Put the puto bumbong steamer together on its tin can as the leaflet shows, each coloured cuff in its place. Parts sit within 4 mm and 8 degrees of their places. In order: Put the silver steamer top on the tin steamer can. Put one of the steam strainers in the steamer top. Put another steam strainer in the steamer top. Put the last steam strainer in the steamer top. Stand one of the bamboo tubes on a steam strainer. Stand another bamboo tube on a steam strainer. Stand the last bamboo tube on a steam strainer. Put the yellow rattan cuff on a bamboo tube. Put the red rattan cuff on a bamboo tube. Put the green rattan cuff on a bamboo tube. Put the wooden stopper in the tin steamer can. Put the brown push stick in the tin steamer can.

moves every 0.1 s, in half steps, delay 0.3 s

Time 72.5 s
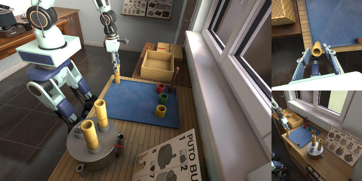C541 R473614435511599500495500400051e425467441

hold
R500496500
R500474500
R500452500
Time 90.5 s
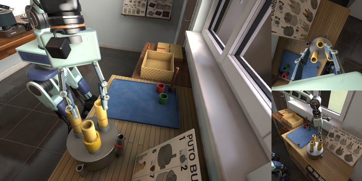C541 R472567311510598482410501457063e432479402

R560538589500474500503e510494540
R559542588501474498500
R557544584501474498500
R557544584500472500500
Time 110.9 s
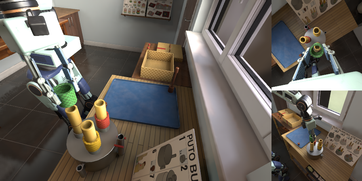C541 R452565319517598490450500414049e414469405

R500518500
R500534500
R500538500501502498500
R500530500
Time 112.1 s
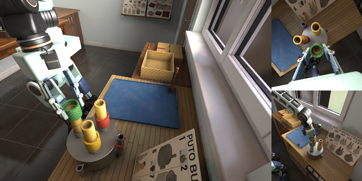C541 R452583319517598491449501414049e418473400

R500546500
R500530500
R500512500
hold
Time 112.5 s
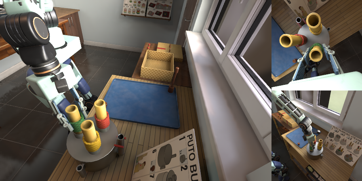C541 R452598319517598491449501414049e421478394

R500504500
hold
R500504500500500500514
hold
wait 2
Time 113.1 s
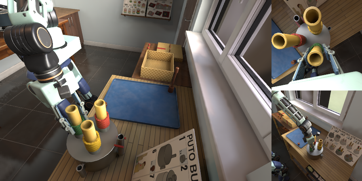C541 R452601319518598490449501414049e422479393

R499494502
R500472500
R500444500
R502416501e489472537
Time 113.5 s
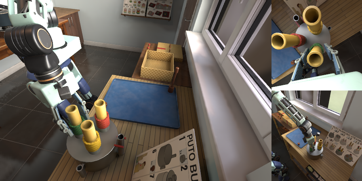C541 R452602319518598490449501414064e422479393

R500400503500498500500
R503394515500496500500
R503406530500492500500
R507432550500484500500
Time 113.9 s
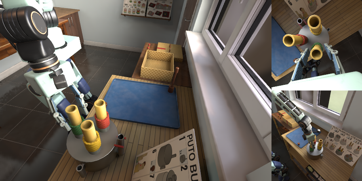C541 R452591319518598490449500414064e420475397

R512468570498476499482
R515504579500470497500
R512528583500466497500
R511544578501464496500
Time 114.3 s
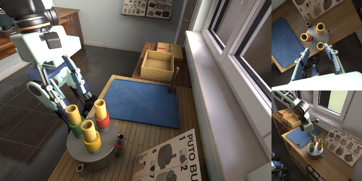C541 R453572326519598491455500411064e413467408

R512552577499462494500
R512558577501462496500
R510564576501464496500
R511570574501466496500
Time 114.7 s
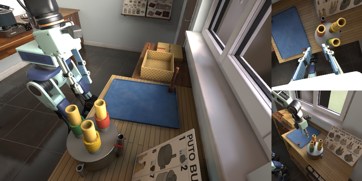C541 R456576343523597495478500402046e407463415

R510576573501468496500
R511582568502472497500
R510588563502476497500
R508592549500484497500
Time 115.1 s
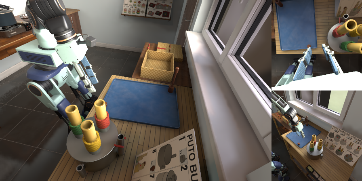C541 R458590360527596501506500400046e407463415

R505594539500490497500
R503580522e529538442
R501562508
R500548503
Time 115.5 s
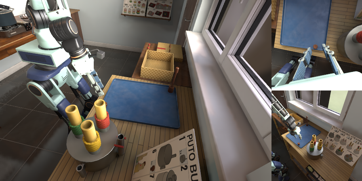C541 R460609373528596507523500403046e413468406

R500536500500500500500
R500522500
hold
hold
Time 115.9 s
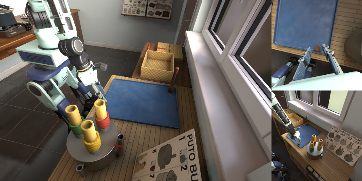C541 R461624376529596507525500403046e418476395

R501500498
hold
hold
hold
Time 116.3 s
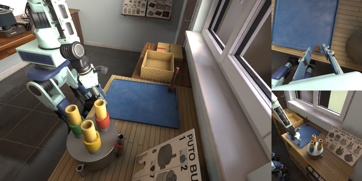C541 R461626376529596508525500403046e418477392

R500518500
R499538502
R500542500501500498500
R500534500
R500520500
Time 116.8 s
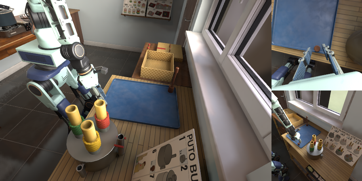C541 R461628376529596507525500403046e418479390

hold
hold
R500498500500500500460
R500500500500500500460
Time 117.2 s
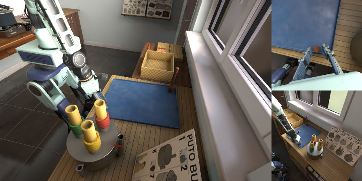C541 R461635376529595508525500403046e415485380

R500500500500500500460
R500500500500500500461
hold
hold
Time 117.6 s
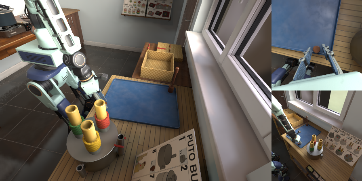C541 R461635376529595508525500403039e415485380

R500498500
R499484502
R499468502
R499460502
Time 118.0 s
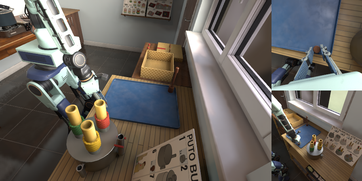C541 R461635376529595508525500403028e415485380

R500460500
R500474500
hold
hold
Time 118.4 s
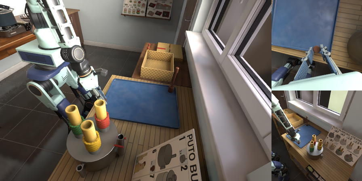C541 R461628376529595508525500403028e416480387

hold
R501474498
R503442492
R507416485500506503500
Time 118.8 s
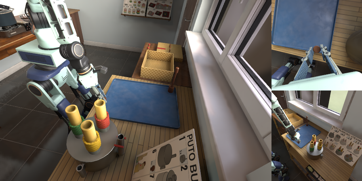C541 R461626376529595508525500403028e417477391

R512404474500512503500
R519404462500518500500
R523408450500524500500
R527414442502530501500
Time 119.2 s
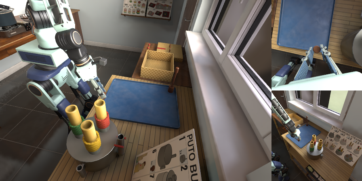C541 R462613374529595507522500403028e416471402

R527424442502534501500
R527434442500538500500
R526446447498538499500
R527452448498538499500
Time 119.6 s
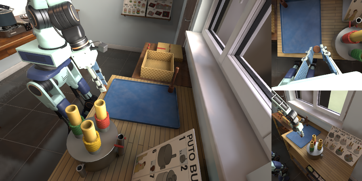C541 R467593363530595502503501400028e412465413

R526456449500538500500
R522460451500538500500
R522462451498536499500
R524464453498536499500
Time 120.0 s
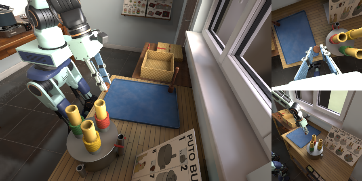C541 R472581351529595493475501403028e412464416

R522468454499538502500e532512507
R522468451499538502500e536516505
R524472453498536499500e537518498
R523476450498538499500
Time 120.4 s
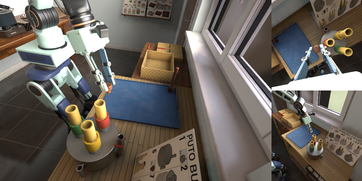C541 R477573341526595485449501414028e416466417

R524482448498538499500
R528490443498536499500
R528500441498534499500
R529526439500534500500
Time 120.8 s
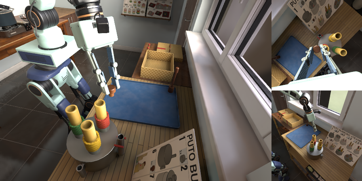C541 R482567330520595478427500432028e425470417

R528552443500528500500
R520580457498518499500
R512592474497510498500
R506584489
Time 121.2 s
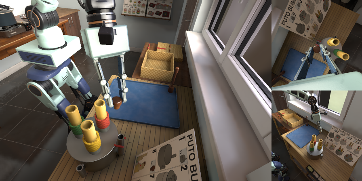C541 R488570317513596474412500453028e437479411

R502566497
R498548499501500498500
R499536502
R499520502500500500500
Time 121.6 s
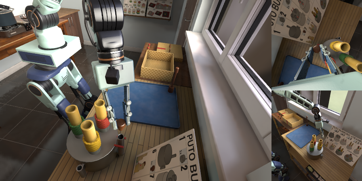C541 R490588312512595472408500460028e444489404

R499510502
hold
R500502500
hold
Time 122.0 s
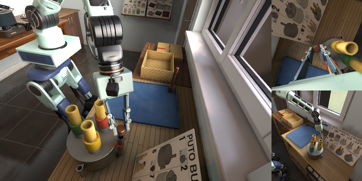C541 R490594312512595472408500460028e446492402

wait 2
R500508500
R500516500
R499520502
R499520502
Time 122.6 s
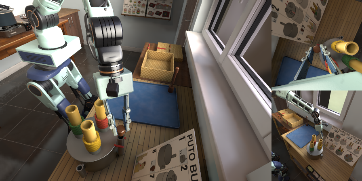C541 R490595312512595472408500460028e446492402

R500518500
R500516500
R500510500
hold
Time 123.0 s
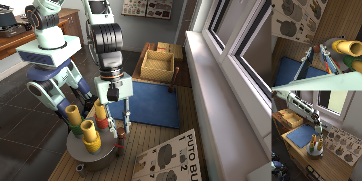C541 R490599312512595472408500460028e447493402

hold
hold
R500506500
R500514500
R500516500
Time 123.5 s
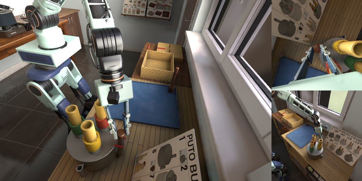C541 R490601312512595472408500460028e447494401

R500512500
R502506501
hold
hold
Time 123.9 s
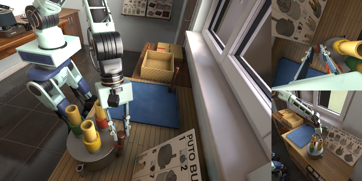C541 R490604312512595472408500460028e448495401

R500502500500500500514
hold
hold
hold
hold
